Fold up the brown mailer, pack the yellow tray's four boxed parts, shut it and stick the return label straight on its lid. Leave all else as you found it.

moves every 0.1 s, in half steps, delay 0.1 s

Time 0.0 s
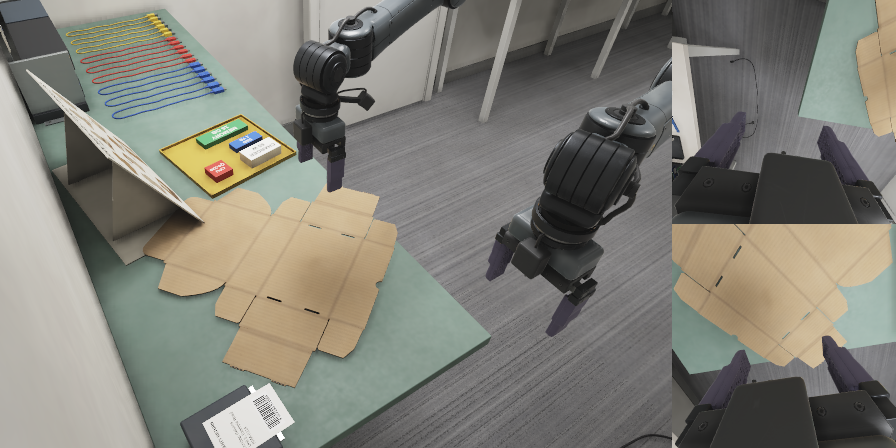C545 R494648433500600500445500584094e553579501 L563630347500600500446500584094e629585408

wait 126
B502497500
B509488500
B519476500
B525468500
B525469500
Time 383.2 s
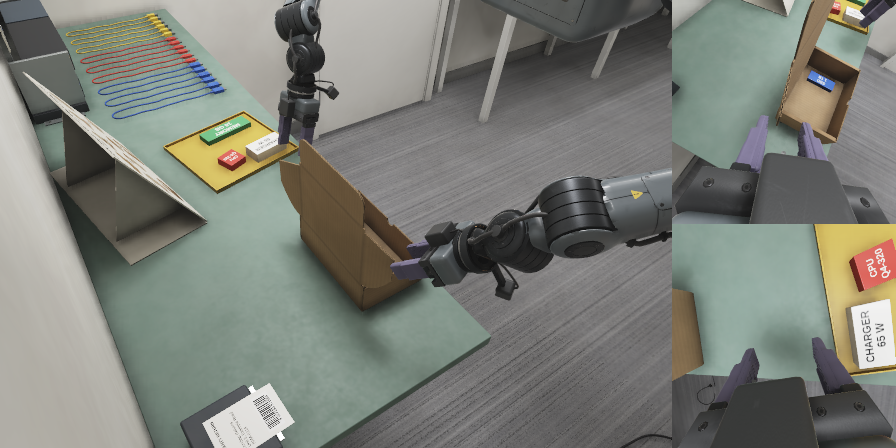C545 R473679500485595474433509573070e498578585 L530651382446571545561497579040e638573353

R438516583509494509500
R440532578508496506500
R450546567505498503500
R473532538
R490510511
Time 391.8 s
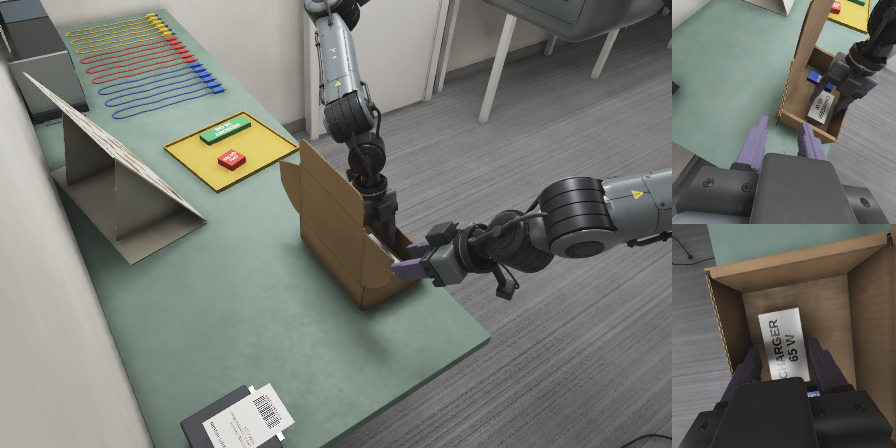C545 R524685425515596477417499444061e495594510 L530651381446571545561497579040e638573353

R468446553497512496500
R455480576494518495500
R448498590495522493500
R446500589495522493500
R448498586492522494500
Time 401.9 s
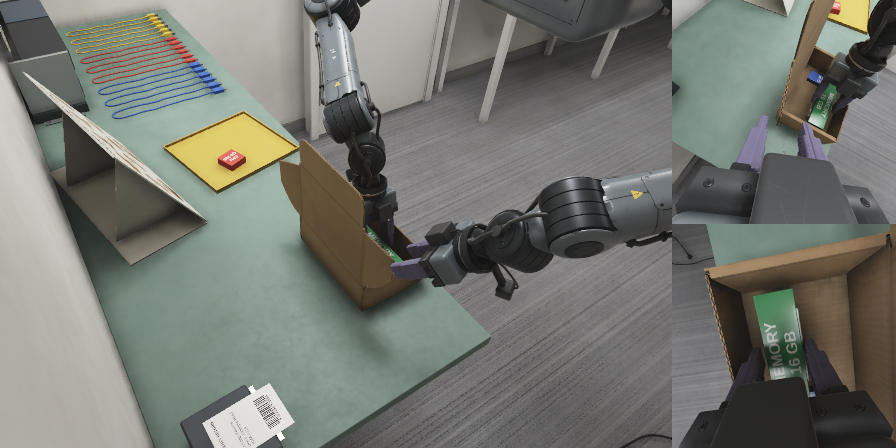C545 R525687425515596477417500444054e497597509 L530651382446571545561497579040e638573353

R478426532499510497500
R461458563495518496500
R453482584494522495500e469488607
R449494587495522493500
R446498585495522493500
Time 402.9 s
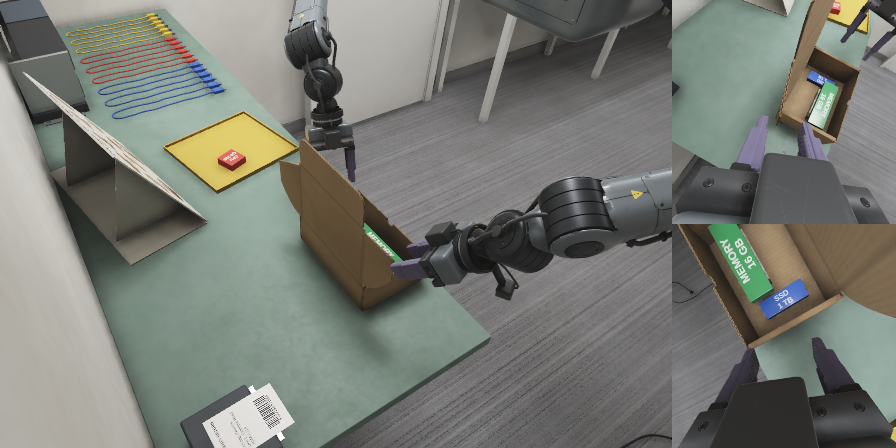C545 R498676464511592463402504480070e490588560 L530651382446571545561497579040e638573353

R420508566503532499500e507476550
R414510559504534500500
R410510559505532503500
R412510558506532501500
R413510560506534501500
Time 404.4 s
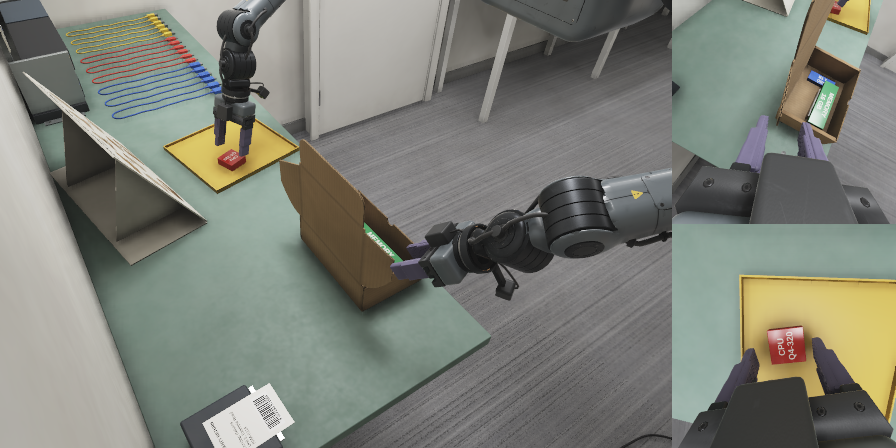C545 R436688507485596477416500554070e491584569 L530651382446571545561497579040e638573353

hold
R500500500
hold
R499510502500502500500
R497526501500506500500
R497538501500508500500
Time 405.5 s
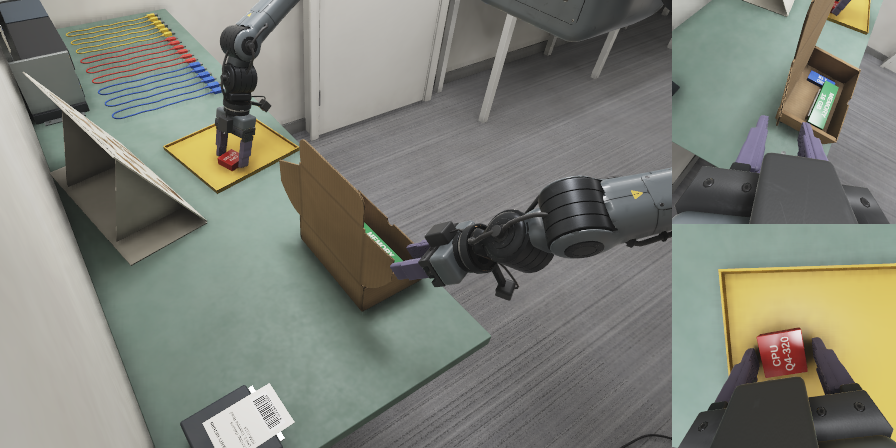C545 R435697507484596478419500559070e492589565 L530651382446571545561497579040e638573353

R500500500500500500496
hold
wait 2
R500500500500500500496
hold
R500500500500500500496
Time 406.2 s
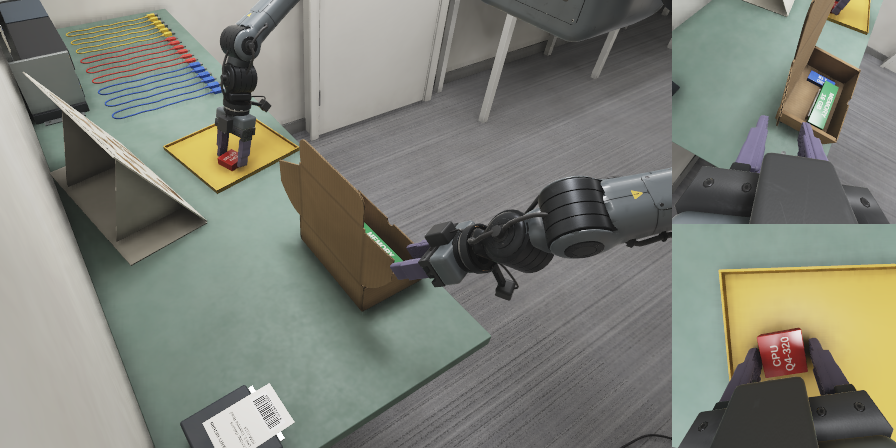C545 R435697507484596477419500559062e492589565 L530651382446571545561497579040e638573353

hold
R500500500500500500496
hold
R499500502500500500496
hold
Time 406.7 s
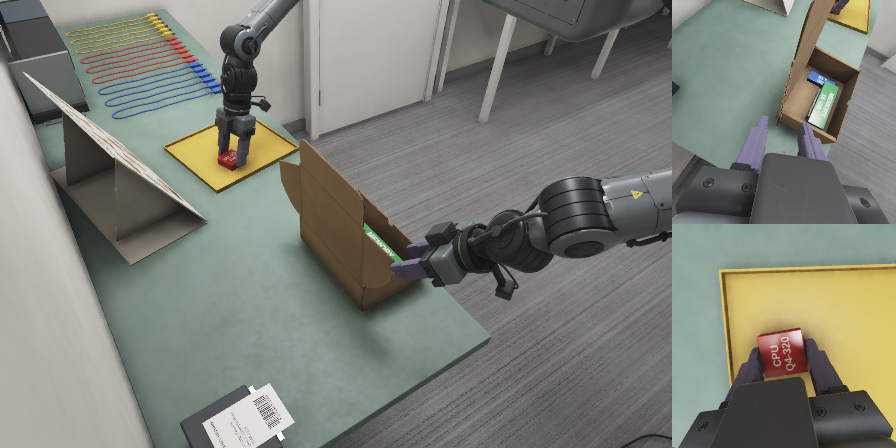C545 R435697507484596477419500559052e492589565 L530651382446571545561497579040e638573353

R500500500502500501496
hold
R501480498500500500500
R500442500500500500506
R497436501
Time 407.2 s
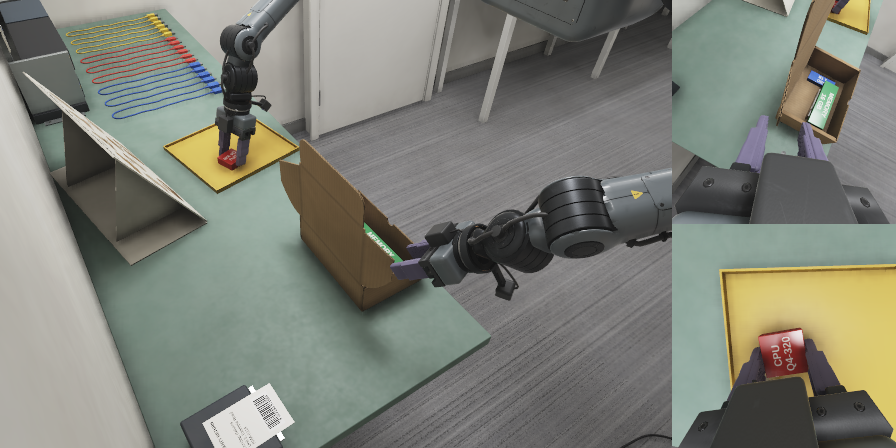C545 R435694507483596478419499559051e492586568 L530651381446571545561497579040e638573353

R497466501
hold
hold
R500500500
R519490487498502499500e500492509
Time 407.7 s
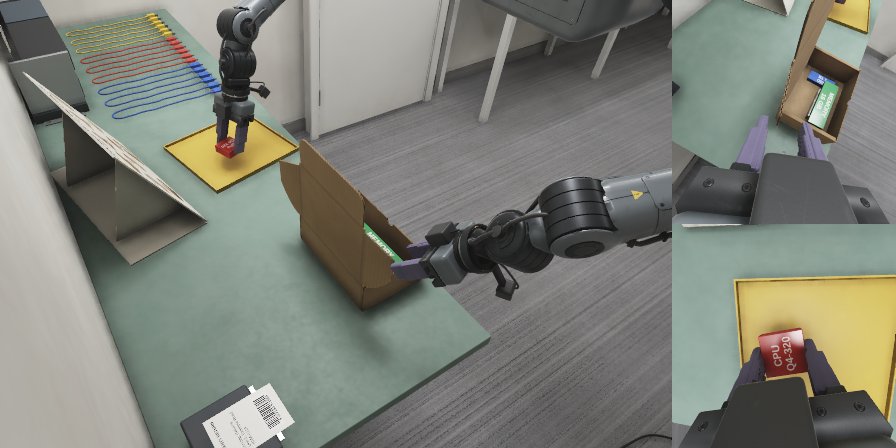C545 R435687507483596478419499559051e491584570 L530651382446571545561497579040e638573353

R553476463496506498500e503488517
R577468446497508496500e507490521
R585466443495508496500e505496513
R586470441494508495500e504502506
R588478442494508495500e503506499
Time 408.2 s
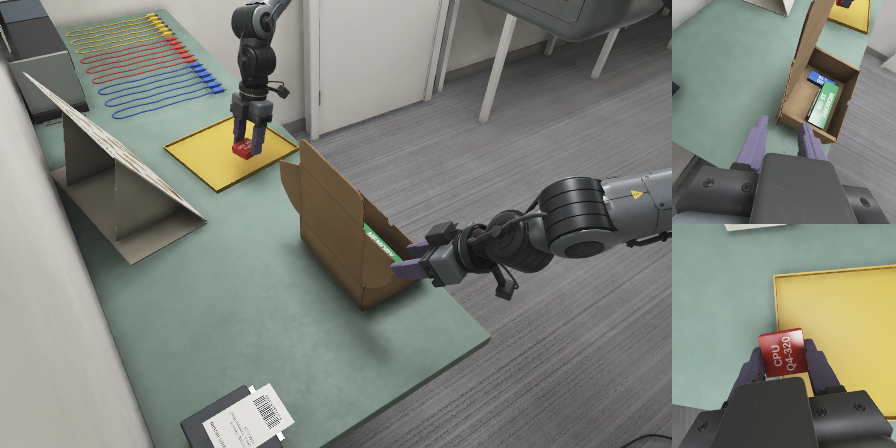C545 R452680496484596476423503564051e493582574 L530651382446571545561497579040e638573353

R589486439495508493500
R590490437493508492500
R589492439492508494500
R589494439492508494500
R588492438493510492500
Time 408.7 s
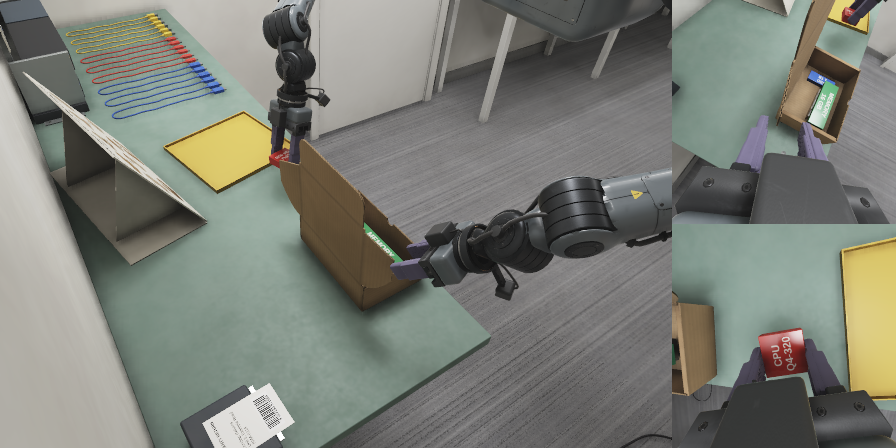C545 R477677479488595471429512569051e493588570 L530651382446571545561497579040e638573353

R588492438493510492500e498526463
R580492430494508495500e496528449
R568496419495508496500e497536432
R551498407497508496500e498536412
R532500400499508497500e499532400
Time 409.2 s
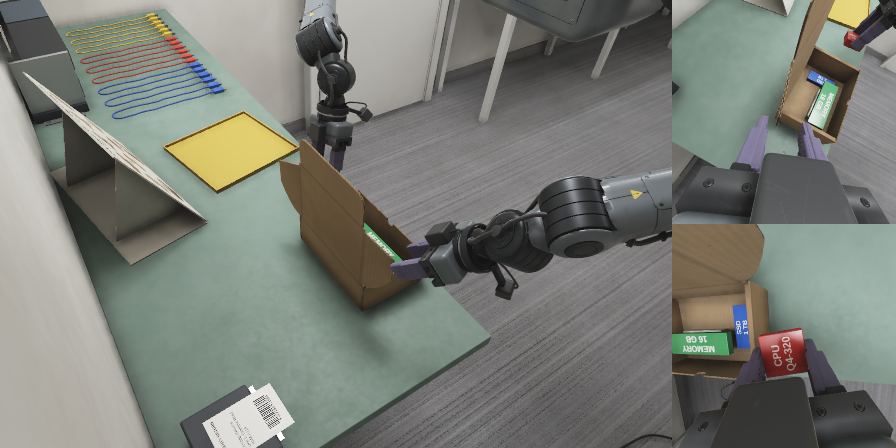C545 R500675457490594467437520575051e493597553 L530651382446571545561497579040e638573353

R521502397500508500500e505528393
R519504396500508500500e510522392
R519504396501508498500e516516392
R519506396501510498500e522510393
R516524417505508504500e527508402
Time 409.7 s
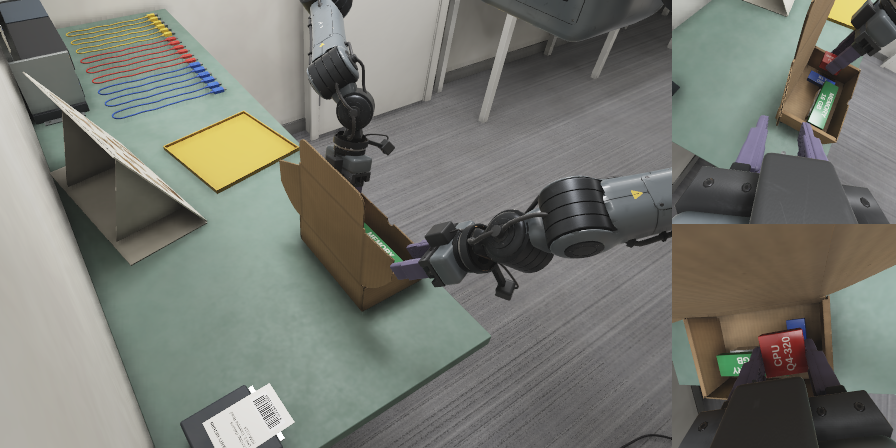C545 R506676431489594468443520579051e497602523 L530651382446571545561497579040e638572353

R509554449513504511500e532510415
R506578478518502513500e537514427
R501588494522500515500e543514434
R499572502519500511500e538510449
R501542503508500506500
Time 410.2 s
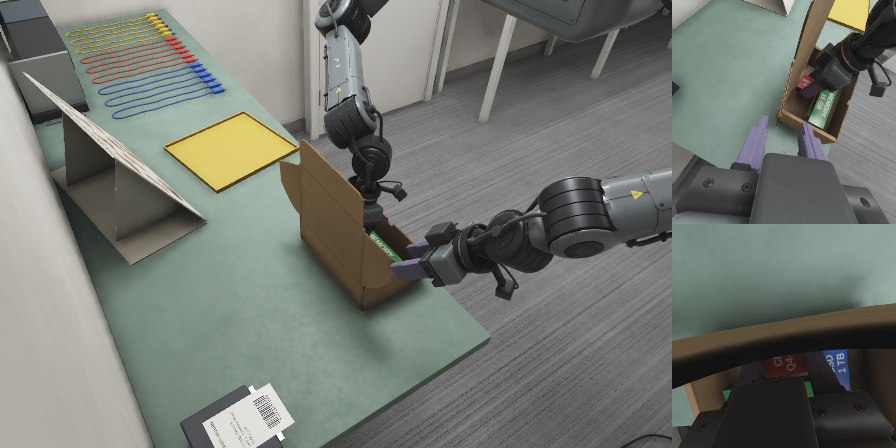C545 R508695421478596484444501583051e508605503 L530651381446571545561497579040e638573353

R498518504
R498506504
R498502499500500500510
hold
hold
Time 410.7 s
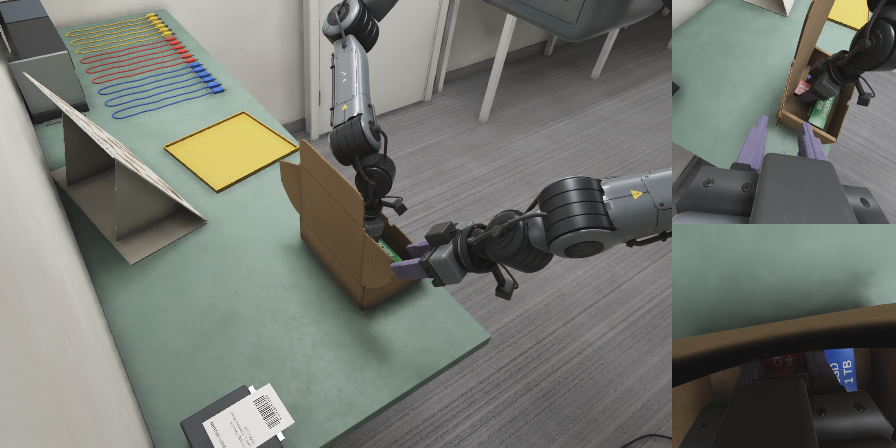C545 R508698421477596484444500583051e508606503 L530651382446571545561497579040e638573353

hold
hold
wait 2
R500498500
hold
hold
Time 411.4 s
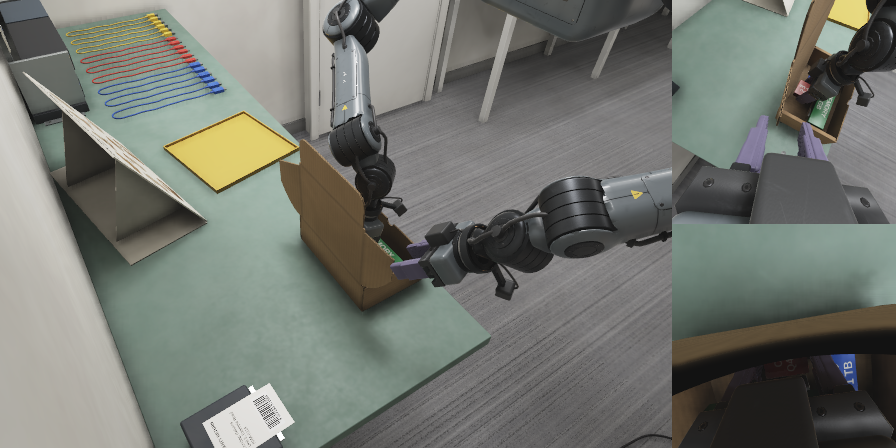C545 R508698421477596485444500583061e509606503 L530651382446571545561497579040e638573353

hold
R500456500495500496500
R501414503488500492496
R493400510481496489500e452482563
R492412521477490487500e450480580
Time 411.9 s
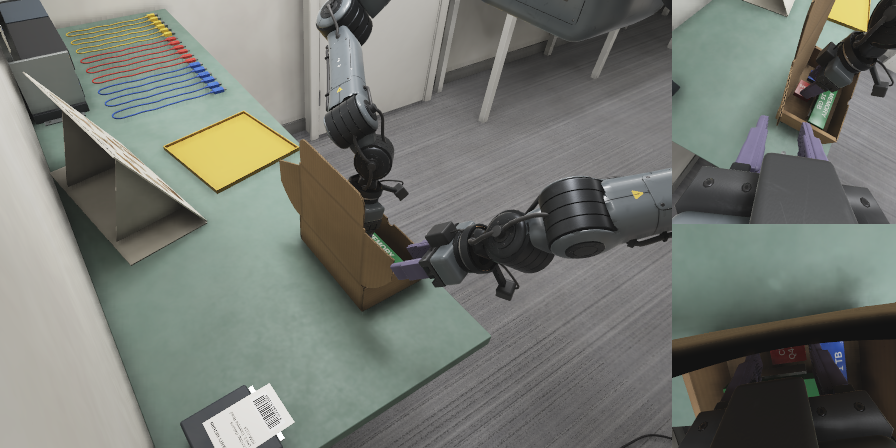C545 R507680422484595474442512581061e502604511 L530651381446571545561497579040e638573353

R489436541481480493500e457482595
R486462557484470501496e463482604
R483478567487466505500e470480608
R482482569488466506496e478476605
R483482567488466506500e485472601
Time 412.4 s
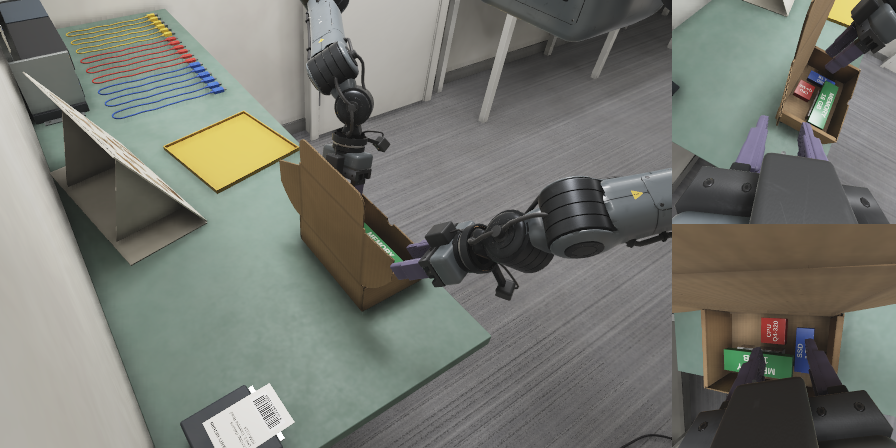C545 R503671437491591459424521562049e492598538 L530651382446571545561497579040e638573353

R483484567488466506496
R483484567488466506500
R483482567488466506496
R484482566488466506500
R483482563488466506500
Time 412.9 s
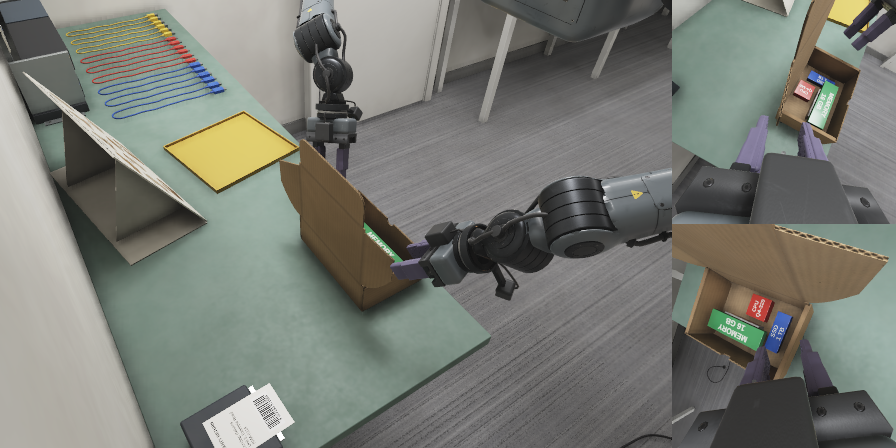C545 R498666457503585447406521528041e492589564 L530651382446571545561497579040e638573353

R478480554488468506500
R475478543488468506500
R470478530488466506500
R467476518490466506500
R464474505490466506500
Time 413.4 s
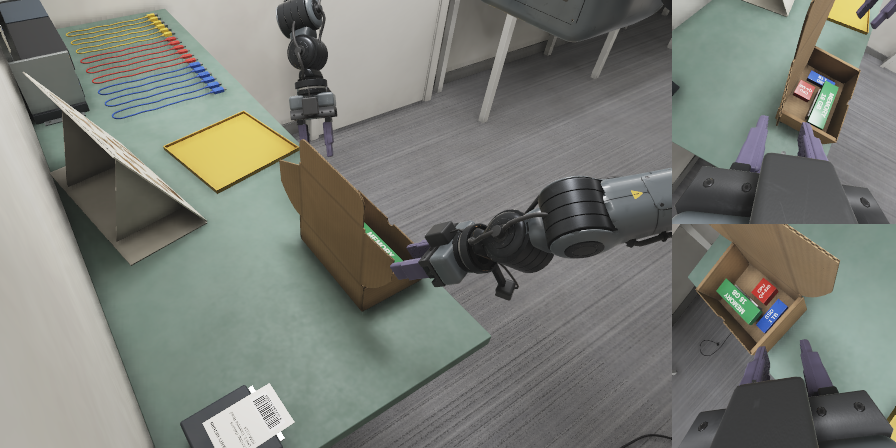C545 R490660466516579441402516495041e493581576 L530651382446571545561497579040e638573353

R462474495489466504500
R460472487489468504500
R457470484488468506500e478484467
R456470481488466506500
R456472481490466506500
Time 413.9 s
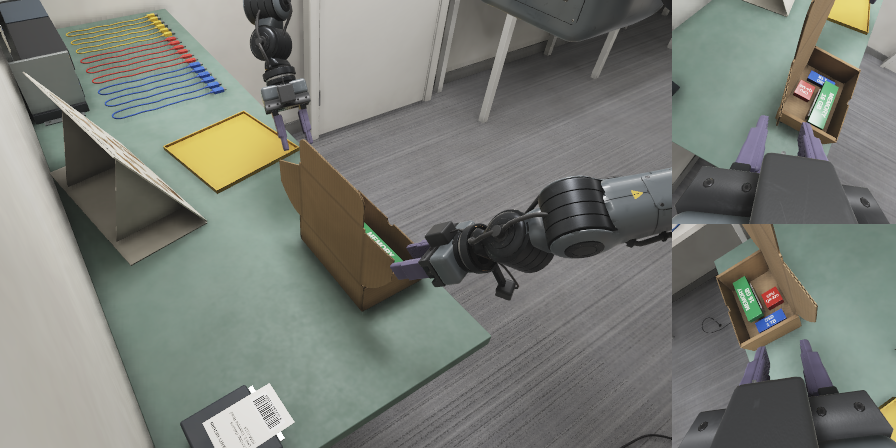C545 R478652462532574441408510462041e488577569 L530651382446571545561497579040e638573353

R459474480490466506500
R464478478490468506500
R481500466491474505500
R498524457494482504500
R506522469496490503500
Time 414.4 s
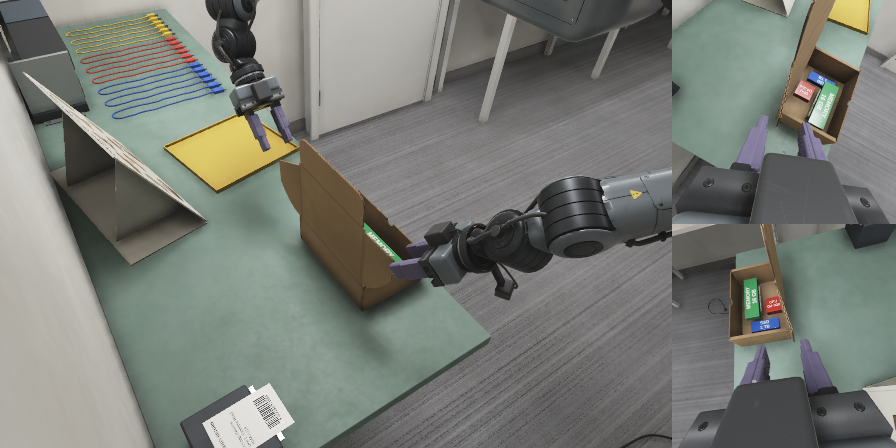C545 R473651453543571444420502440041e483576552 L530651381446571545561497579040e638573353

hold
hold
hold
R506514487501494498500 L488514507500502500500
R509528476501486498500 L476528517500506500500
